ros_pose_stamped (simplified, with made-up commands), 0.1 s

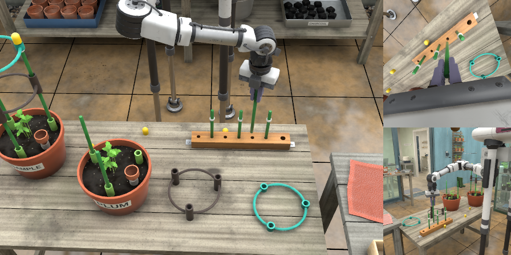R 543 319 247, 0 0 -100, 26 97 0, 10. Base. Camera 1510 331 1218, -63 -15 -76, -20 98 -3
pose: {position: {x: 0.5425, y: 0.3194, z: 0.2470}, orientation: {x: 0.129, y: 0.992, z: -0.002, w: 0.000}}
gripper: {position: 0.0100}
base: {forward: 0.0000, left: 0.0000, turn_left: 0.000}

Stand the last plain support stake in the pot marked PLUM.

pose: {position: {x: 0.5719, y: 0.2997, z: 0.2690}, orientation: {x: 0.129, y: 0.992, z: -0.002, w: 0.001}}
gripper: {position: 0.0000}
